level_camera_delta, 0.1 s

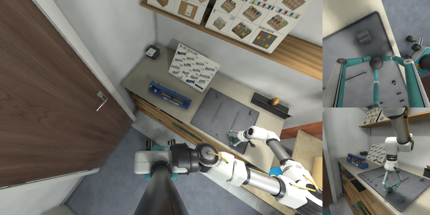R 592 1072 129, 0 100 0, -100 0 -5, 38, tips 0 -25 198, 22 13 199, -22 13 199. Base. Camera 1100, -1 93 36, 100 1 0

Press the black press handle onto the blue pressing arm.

R500482500500500500485t500515496i481488494m519489494 B500500500
